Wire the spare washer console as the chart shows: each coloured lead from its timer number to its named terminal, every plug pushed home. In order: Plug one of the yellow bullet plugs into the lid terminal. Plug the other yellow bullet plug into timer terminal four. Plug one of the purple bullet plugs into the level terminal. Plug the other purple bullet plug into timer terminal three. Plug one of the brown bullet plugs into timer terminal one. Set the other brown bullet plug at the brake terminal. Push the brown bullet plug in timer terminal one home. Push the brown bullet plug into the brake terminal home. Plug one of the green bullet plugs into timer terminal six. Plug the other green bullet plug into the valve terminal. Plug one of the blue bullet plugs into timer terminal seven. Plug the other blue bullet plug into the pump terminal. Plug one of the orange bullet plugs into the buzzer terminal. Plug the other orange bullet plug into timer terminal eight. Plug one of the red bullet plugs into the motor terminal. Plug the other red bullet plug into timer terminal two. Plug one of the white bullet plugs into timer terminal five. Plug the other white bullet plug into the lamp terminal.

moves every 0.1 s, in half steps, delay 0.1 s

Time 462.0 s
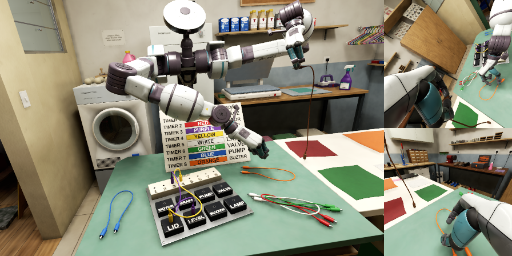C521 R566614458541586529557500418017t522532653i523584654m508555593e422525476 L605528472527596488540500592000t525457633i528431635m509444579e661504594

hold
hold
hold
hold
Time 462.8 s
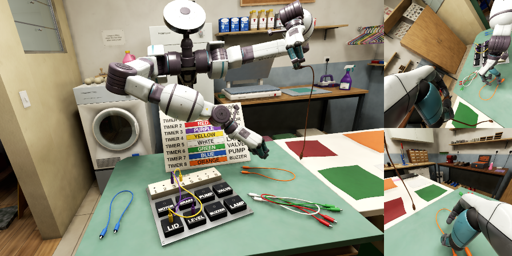C521 R566614458541586529557500418017t522532653i523584654m508555593e422525476 L605528472527596488540500592000t525457633i528431635m509444579e661504594

hold
hold
L496494502
L492488504
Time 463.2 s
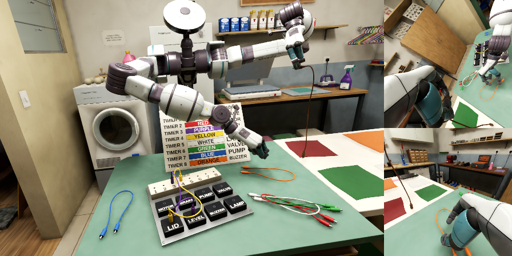C521 R566614458541586529557500418017t522532653i523584654m508555593e422525476 L605528472527596488540500592000t525457633i528431635m509444579e661504594

L484480505
L475476509
L465478514
L459484516
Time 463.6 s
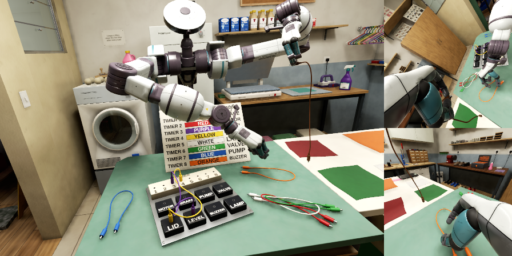C521 R566614458541586529557500418017t522532653i523584654m508555593e422525476 L601524473527596488540500592000t525457633i528431635m509444579e660503593

L455492518
L455500518
L455506518
L455508518
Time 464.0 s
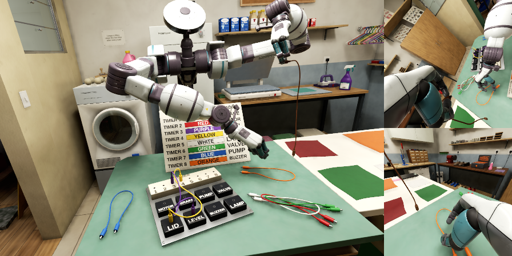C521 R566614458541586529557500418017t522532653i523584654m508555593e422525476 L592523477527596488540500592000t525457633i528431635m509444579e660501591

L455510520
L455512518e496486492
L457518516
L461524516
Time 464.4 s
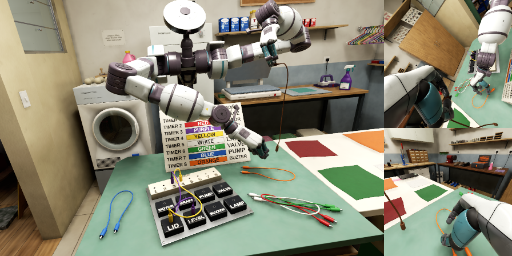C521 R566614458541586529557500418017t522532653i523584654m508555593e422526475 L582525481527596488540500592000t525457633i528431635m509444579e659499588

L471530510
L484534507
L492528504
L496518502
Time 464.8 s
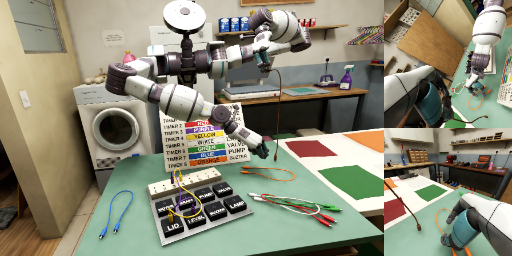C521 R566614458541586529557500418017t522532653i523584654m508555593e422526475 L576532484527596488540500592000t525457633i528431635m509444579e659499587

hold
hold
L500500500
hold
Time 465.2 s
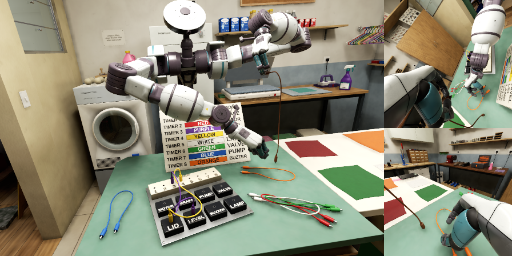C521 R566614458541586529557500418017t522532653i523584654m508555593e422526475 L576533484527596488540500592000t525457633i528431635m509444579e659499587

hold
hold
L500502500
L502502502
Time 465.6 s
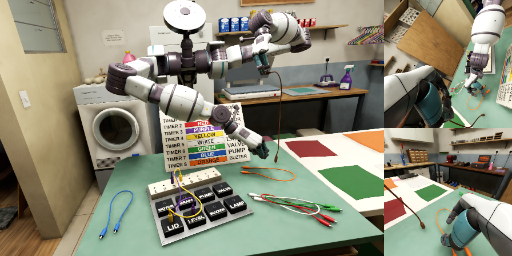C521 R566614458541586529557500418017t522532653i523584654m508555593e422526475 L576533484527596488540500592000t525457633i528431635m509444579e659499587

hold
hold
hold
hold
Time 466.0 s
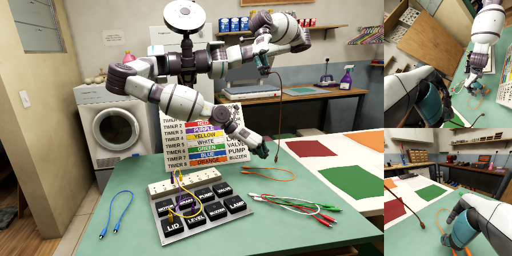C521 R566614458541586529557500418017t522532653i523584654m508555593e422526475 L576534484527596488540500592000t525457633i528431635m509444579e659500587

hold
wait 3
R514504501500494500500
R530508502500486500500e548468495
R542512504500482500500
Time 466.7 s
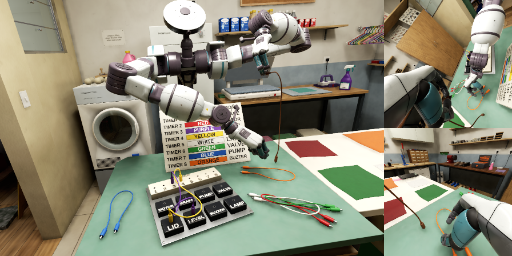C521 R567615458541586530559500419017t522532653i523584654m508555593e423525475 L576533484527596488540500592000t525457633i528431635m509444579e659500587

R546516506500482502500
R543520512500482502500
R543516512500482502500e586456505
R547522519500484502500e566502504
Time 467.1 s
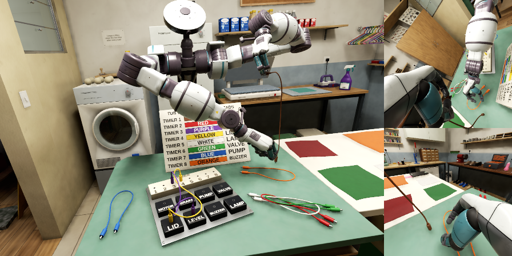C521 R576618460536587535569501428017t522532653i523584654m508555593e439516474 L577534484527596488540500592000t525457633i528431635m509444579e659500587

R553528529500486500500e534558502
R540530530500492500500e512578499
R527518521e502558500 L498498498
R513510515e496542502
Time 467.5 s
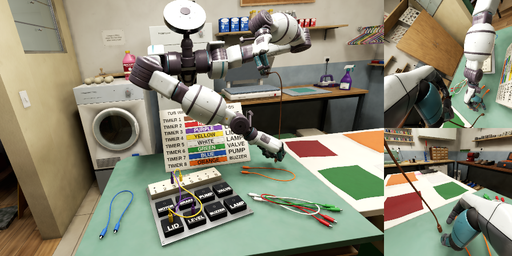C521 R586624465531587539576502435017t522532653i523584654m508555593e449523475 L577534484527596488540500592000t525457633i528431635m509444579e659500587

R507506510e494530502
R504502504e496518502
Re498510500 L500502500
hold
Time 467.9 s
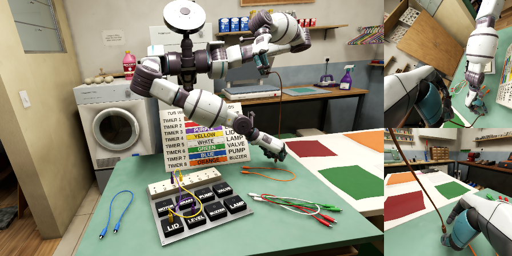C521 R588625468531587538576501435017t522532653i523584654m508555593e448530475 L576534484527596488540500592000t525457633i528431635m509444579e659500587

hold
hold
hold
R510502507500498496500t500503500i500499500e498518502
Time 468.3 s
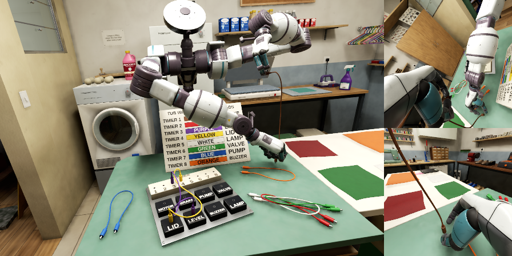C521 R588625467531587538576501435017t522532653i523584654m508555593e448530475 L576534484527596488540500592000t525457633i528431635m509444579e659500587

R518502509498498492500t500506500i500496501e498532504
R514504507t500506500e498524502
R504500500t499505500i500495500e498510500
R500500500t500505500i501493500
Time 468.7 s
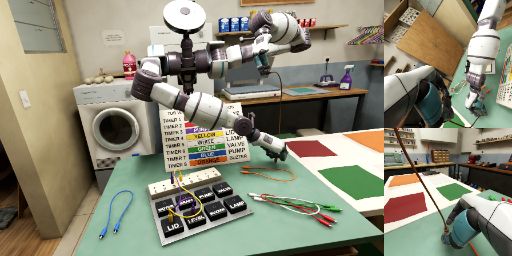C521 R591625469534586538577498436011t522537653i523581655m508555593e447534476 L576533484527596488540500592000t525457633i528431635m509444579e659499587

Rt500505500i501493500
Rt500505500i501494500
Rt500505500i501493500
Rt500501500i500497500
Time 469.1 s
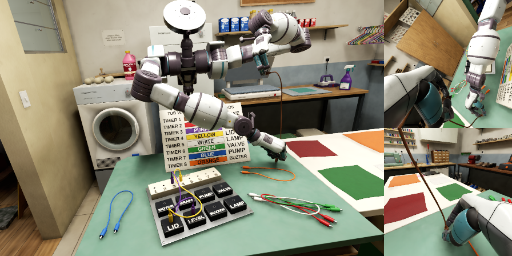C521 R591625469534586538577498436002t522542654i524574656m508555593e447535476 L576533484527596488540500592000t525457633i528431635m509444579e659500587

Rt500508497i501491497m500500498
Rt501516494i502484493m500499496
Rt502522492i504480491
Rm500500496
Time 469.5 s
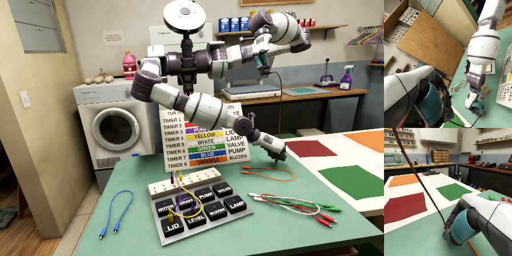C521 R591626469534586538577498436000t521543653i524571655m508554591e447535476 L576534484527596488540500592000t525457633i528431635m509444579e659500587

Rm500500496
Ri503481493m500500496
Rt504521493m500500496
hold
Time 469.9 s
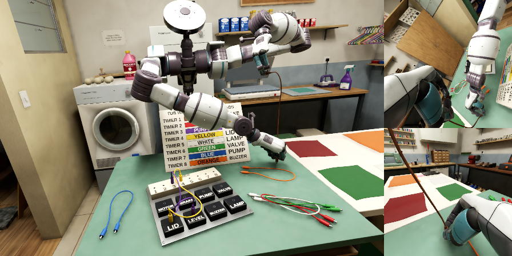C521 R591625469534586538577498436000t520544653i526570655m508554586e447535476 L576533484527596488540500592000t525457633i528431635m509444579e659500587

Rt504520493m501500496
hold
Rt505520493i502480492m500501497
Rt503515495i501485494
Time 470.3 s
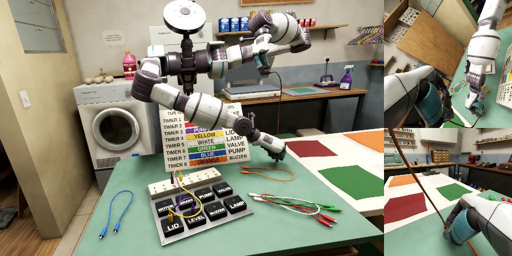C521 R591625469534586538577498436000t520545653i526571655m509554581e447535476 L576533484527596488540500592000t525457633i528431635m509444579e659500587

Rt501505499i500495499m500500501
Rt499500500i501500500
Rt500499500i501501500
hold
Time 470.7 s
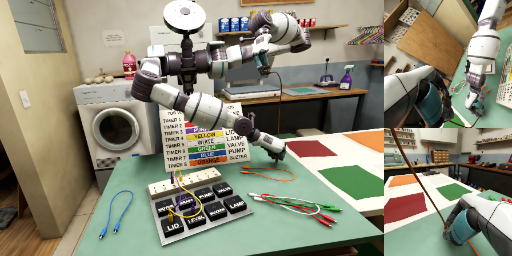C521 R591625469534586538577498436000t520543653i525572655m509554581e447535476 L576533484527596488540500592000t525457633i528431635m509444579e659500587

Rt500499500i500501500
Rt501498500i500503500
Rt501495500i499506500m500500504
Ri498505500m500500507
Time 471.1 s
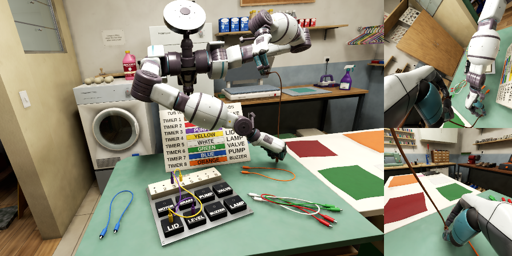C521 R591625469534586538577498436002t520542653i526574655m509554581e447535476 L576533484527596488540500592000t525457633i528431635m509444579e659500587

Rt500498500i498503500m499500508
Rm499500506
Rm500500503
Rm500500503
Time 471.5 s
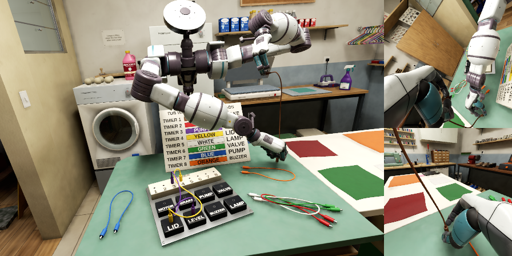C521 R591625469534586538577498436008t521538653i524579655m508554590e447535476 L576534484527596488540500592000t525457633i528431635m509444579e659500587

hold
R502500500
hold
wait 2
R498504504t501504500i500496500
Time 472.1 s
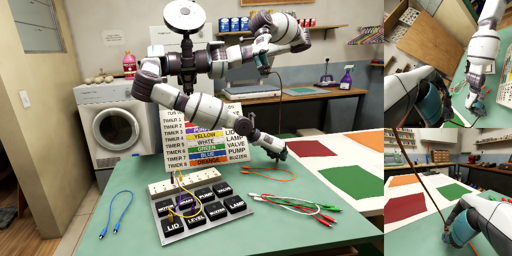C521 R591625469534586538577498436008t521538653i524579655m508554593e447535476 L576534484527596488540500592000t525457633i528431635m509444579e659500587

R498506506t500505500i500494500
Rt500505500i500494500
Rt500505500i501494500
Rt501500500i500498500
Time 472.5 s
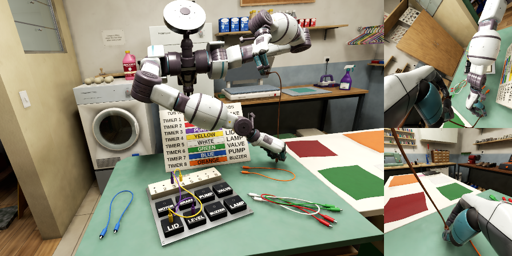C521 R591626469534586538577498436001t521542653i524574656m508554593e447536476 L576533484527596488540500592000t525457633i528431635m509444579e659500587

Rt501507498i502491497m500500499
Rt502515495i503484494m500500496
Rt502521493i504480492
Ri503481492m500500496
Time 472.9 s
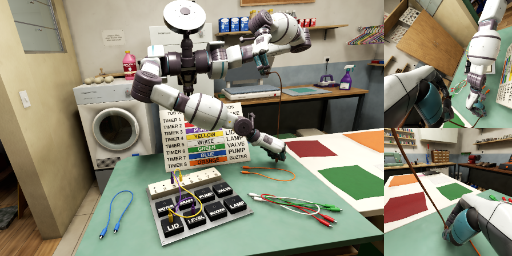C521 R591626469534586538577498436000t522543653i525571655m508554590e447535476 L576534484527596488540500592000t525457633i528431635m509444579e659500587

Rt502521492i502480492m500500496
Rm500500496
Rt503521493m500500496
hold
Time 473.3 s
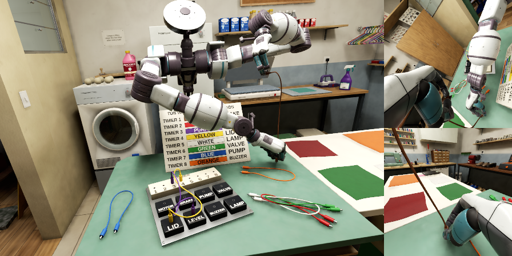C521 R591626469534586538577498436000t521544653i524571655m508554585e447535476 L576533484527596488540500592000t525457633i528431635m509444579e659500587

Rt503520493m500500496
hold
Rm500500496
Rt503516495i503485495m500501498
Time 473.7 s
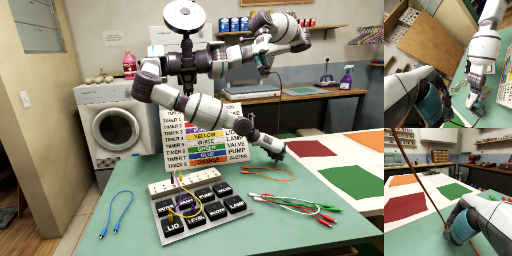C521 R591626469534586538577498436000t521544653i524571655m508554581e447535476 L576533484527596488540500592000t525457633i528431635m509444579e659500587

Rt501505499i501495499m500500501
Rt500499500i500500499
Ri499500500
Rt500499500i500500499m500500501
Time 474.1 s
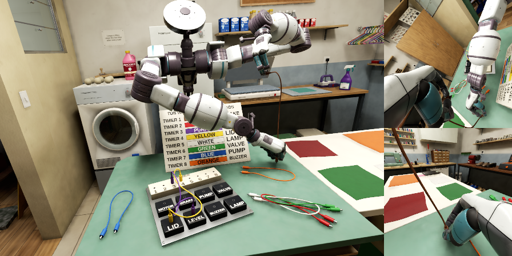C521 R591626469534586538577498436001t521542653i524572655m508554581e447535476 L576533484527596488540500592000t525457633i528431635m509444579e659500587

Ri500501500
Rt500497500i500503500
Rt500495500i499506500m500500503
Rm500501505
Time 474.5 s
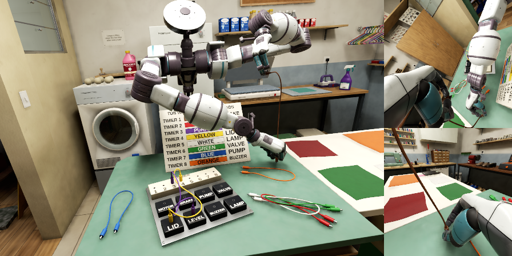C521 R591626469534586538577498436004t521540653i524575655m509554582e447535476 L576533484527596488540500592000t525457633i528431635m509444579e659500587

Rt501498500m500501505
Rt501500500i500501500m500501504
hold
Rm500500503
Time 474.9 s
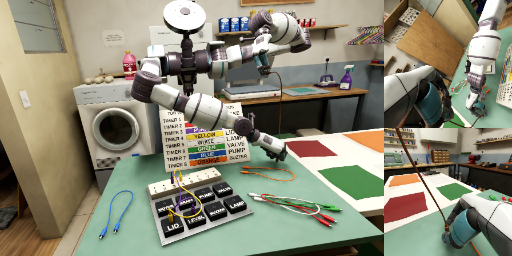C521 R591626469534586538577498436009t521537653i523579655m509555588e447535476 L576533484527596488540500592000t525457633i528431635m509444579e659500587

R500500502
Rm500500502
Rm500500502
hold
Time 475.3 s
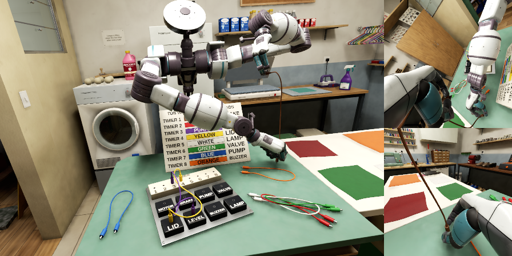C521 R591626470534586538577498436009t521538653i523579655m509555591e447536476 L576534484527596488540500592000t525457633i528431635m509444579e659500587

Rm500499502
hold
Rt500502500i500499500
Rt500505500i500495500
Rt500505500
Rt500505500i501495500
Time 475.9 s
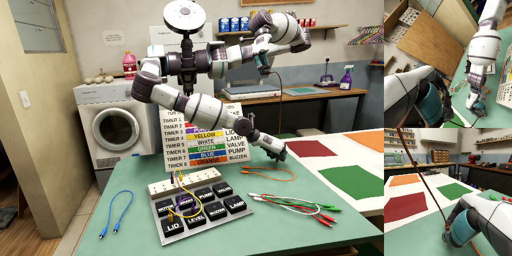C521 R591626470534586538577498436004t521541653i524576655m509554593e447536476 L576533484527596488540500592000t525457633i528431635m509444579e659500587

Rt500504500i501495500
Rt500502500i500499500
Rt501507498i501493498m500500499
Rt501514495i502486495m500499496
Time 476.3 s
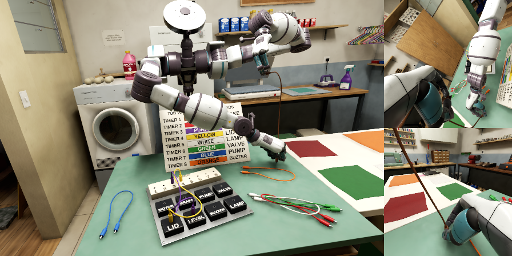C521 R591626470534586538577498436000t521543654i524574655m509554593e447536476 L576533484527596488540500592000t525457633i528431635m509444579e659500587

Rt502520492i503480492
Rt502519493m500500496
Rt502519493i503480492m500500496
Rm500500496
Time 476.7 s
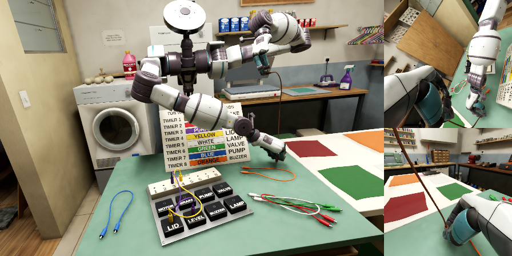C521 R591626470534586538577498436000t521545653i524572655m509554588e447536476 L576534484527596488540500592000t525457633i528431635m509444579e659500587

Rm500500496
hold
Rm500500496
hold
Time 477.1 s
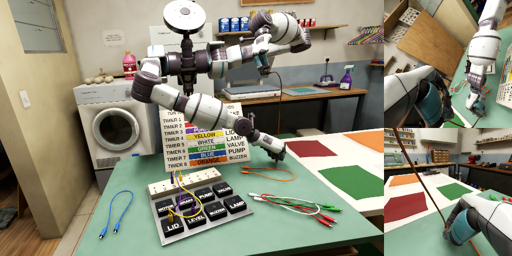C521 R591626470534586538577498436000t521545653i524572654m509554584e447536476 L576533484527596488540500592000t525457633i528431635m509444579e659500587

Rm500500496
hold
Rm500501498
hold
hold
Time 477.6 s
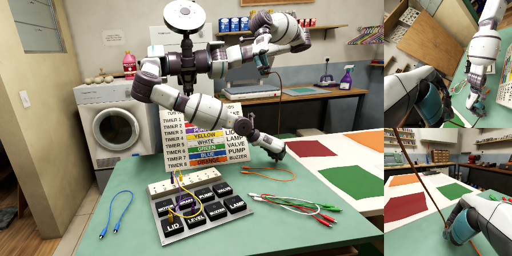C521 R591626470534586538577498436000t521545653i524572654m509555579e447536476 L576533484527596488540500592000t525457633i528431635m509444579e659500587

Rt501510497i501490497
Rt500499500i500499500m500499500
Ri500501500
hold
Rt500500499i500501500
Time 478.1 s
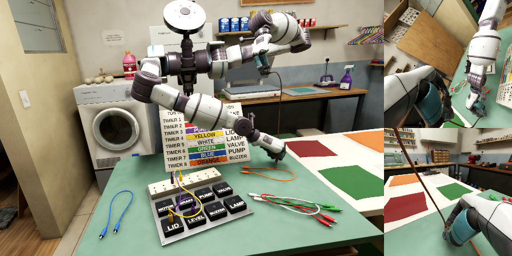C521 R591626470534586538577498436001t521543653i524574655m509554579e447536476 L576533484527596488540500592000t525457633i528431635m509444579e659500587

Rt500499500
Rt500497500i499503500
Rt500496500i499504499
Ri500502499m500500502
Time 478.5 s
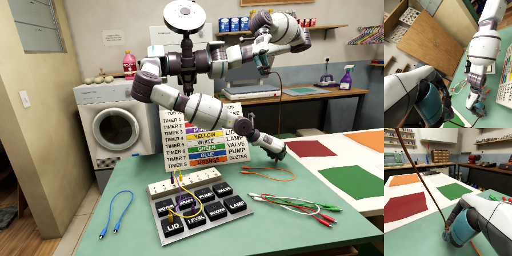C521 R591626470534586538577498436003t521541653i524576655m509554579e447536476 L576534484527596488540500592000t525457633i528431635m509444579e659500587

Ri500501500m500498504
Ri500501501m500500508
Rt501499501m500500506
R502500500m500500504
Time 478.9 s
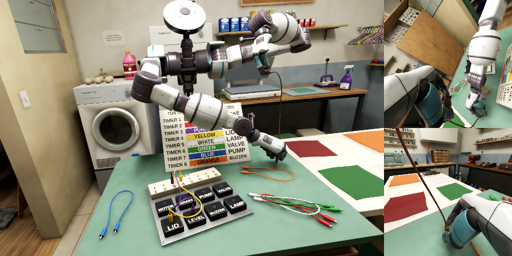C521 R591626470534586538577498436006t521539652i524578655m509553585e447536476 L576534484527596488540500592000t525457633i528431635m509444579e659500587

R502500502m500502505
Rm500501506
Rm500502504
Rm500500502
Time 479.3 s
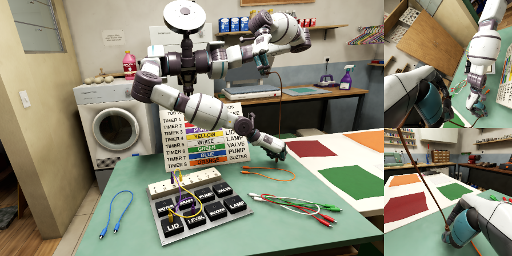C521 R591626470534586538577498436008t522538653i524578655m509554591e447536476 L576534484527596488540500592000t525457633i528431635m509444579e659500587

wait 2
Rt500504500i500496500
Rt500506500i501494500
Ri501494500
Rt500505500i501494500
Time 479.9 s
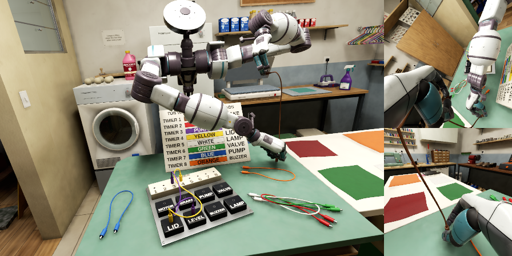C521 R591626470534586538577498436001t522542654i524574655m509554592e447536476 L576533484527596488540500592000t525457633i528431635m509444579e659500587

Rt500503499i500496499
Rt501511496i502489496m500500498
Rt502518493i503482492m500499496
Rt502521493i503480492
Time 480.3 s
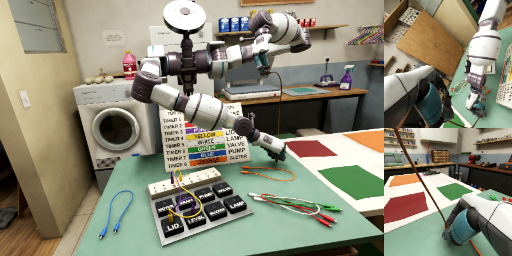C521 R591626470534586538577498436000t522544653i525572655m509554591e447536476 L576534484527596488540500592000t525457633i528431635m509444579e659500587

Rm500500496
Rm500500496
Rm500500496
Rm500500496
